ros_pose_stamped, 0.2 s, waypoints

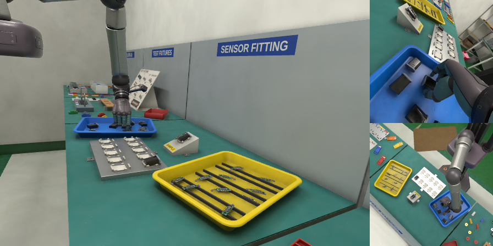R 448 165 819, 6 -2 -100, -20 -98 1, 27, tips 15 18 124, 15 75 126, 6 43 74, -10 40 66, -22 39 60. Base. Camera 208 -797 1096, 46 86 -23, 89 -46 7
pose: {position: {x: 0.4476, y: 0.1649, z: 0.8186}, orientation: {x: 0.994, y: -0.101, z: 0.033, w: 0.007}}
gripper: {position: 0.0268}
thumb: {thumb_x: 0.0148, thumb_y: 0.0177, thumb_z: 0.1243}
index: {index_x: 0.0147, index_y: 0.0754, index_z: 0.1255}
middle: {middle_x: 0.0064, middle_y: 0.0435, middle_z: 0.0743}
ring: {ring_x: -0.0102, ring_y: 0.0399, ring_z: 0.0659}
little: {little_x: -0.0217, little_y: 0.0387, little_z: 0.0599}
base: {forward: 0.0000, left: 0.0000, turn_left: 0.000}

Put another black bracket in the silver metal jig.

pose: {position: {x: 0.4474, y: 0.1649, z: 0.8187}, orientation: {x: 0.994, y: -0.100, z: 0.033, w: 0.006}}
gripper: {position: 0.0195}
thumb: {thumb_x: 0.0148, thumb_y: 0.0227, thumb_z: 0.1243}
index: {index_x: 0.0147, index_y: 0.0694, index_z: 0.1255}
middle: {middle_x: 0.0063, middle_y: 0.0435, middle_z: 0.0744}
ring: {ring_x: -0.0102, ring_y: 0.0398, ring_z: 0.0658}
little: {little_x: -0.0212, little_y: 0.0387, little_z: 0.0594}
